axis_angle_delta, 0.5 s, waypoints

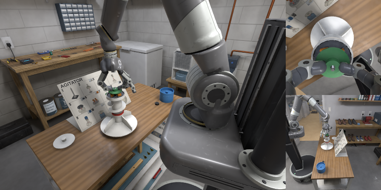R 485 -169 252, -2 -1 -100, -83 -55 2, 22, tips 0 -25 157, 30 94 177, 0 20 160, -30 94 176. Base. Camera 104 422 605, 31 -81 -49, -94 -35 -1

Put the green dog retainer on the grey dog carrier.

position: 0.0 0.0 -0.6; rotation: -0.22 -0.82 -0.53 0.1; gripper: 2.9; thumb: 0.0 -0.4 0.0; index: 0.0 0.0 0.0; middle: 0.0 0.4 0.0; ring: 0.0 0.0 0.0
base: 0.0 0.0 0.0
